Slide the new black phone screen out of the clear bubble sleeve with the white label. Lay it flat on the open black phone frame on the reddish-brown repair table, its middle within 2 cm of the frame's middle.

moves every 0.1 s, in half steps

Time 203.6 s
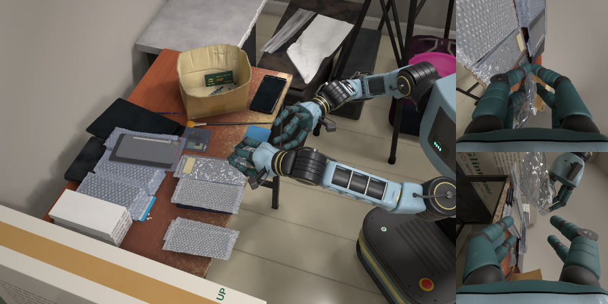C549 R525763482426500433500400500055t518464631i519535631m481535631r481464631e601806572 L494751455426541553467409524000t519504632i519493633m481493633r481509632e608749415

hold
hold
hold
hold
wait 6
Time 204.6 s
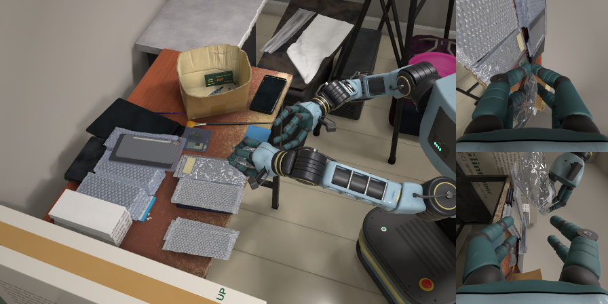C549 R525763482426500433500400500055t518464631i519535631m481535631r481464631e601806572 L494751455426541553467409524000t519504632i519493633m481493633r481509632e608749415

hold
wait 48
R503500495
R508506472495502507500
R512510447490506512500t500505500i500495500m500495500r500505500
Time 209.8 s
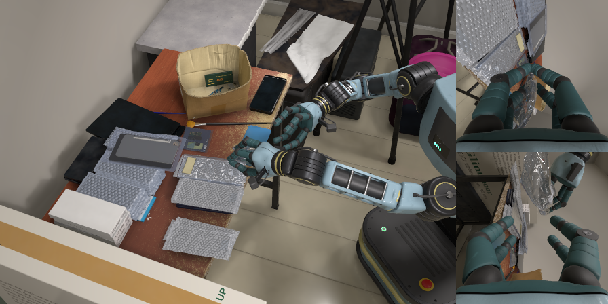C549 R525764482426499433501400501055t518464631i519535631m481535631r481464631e601807571 L494751455426541553467409524000t519504632i519493633m481493633r481509632e608748415

R512510425486506514500
R509506418486506516500t500505500i500495500m500495500r500505500
R507500420486504516500t500501500i500499500m500499500r500501500
R504494426488504514500t500504499i500493499m500493499r500507499
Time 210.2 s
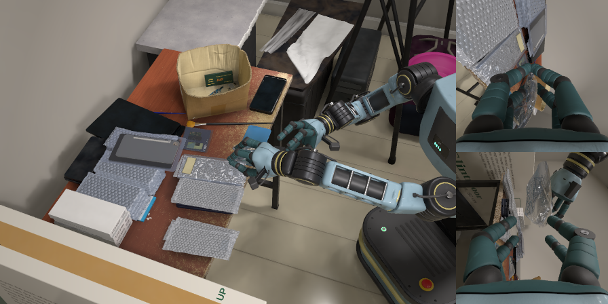C549 R526765469424487437510401508046t518469631i519531631m481531631r481469631e601818554 L494751454426541553467409524000t519504632i519493633m481493633r481509632e608748415

R501488433490502512500t500503500i500497500m500498500r500503500
R499486443493502509500t500504500i500493499m500493499r500507499
R498490462495500507500t500501500i500501500m500501500r500499500
Ri500501500m500501500r500499500
